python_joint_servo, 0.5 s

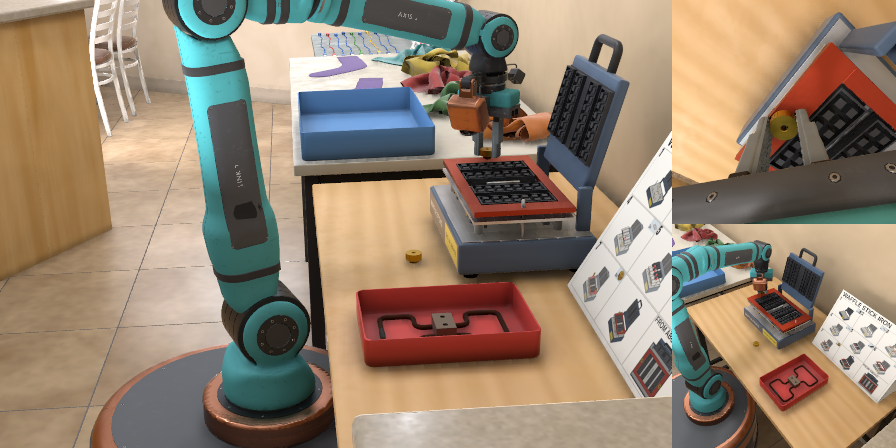R joints -44 -11 117 0 74 149, 401 331 141, 0 0 -100, 97 -25 0, 27. Camera 764 -1367 639, -35 87 -35, 93 36 -3
arm.servo_j([-0.772, -0.190, 2.037, -0.002, 1.289, 2.592])
arm.gripper.move(0.027)

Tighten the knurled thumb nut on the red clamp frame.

arm.servo_j([-0.771, -0.189, 2.037, -0.002, 1.290, 2.487])
arm.gripper.move(0.042)
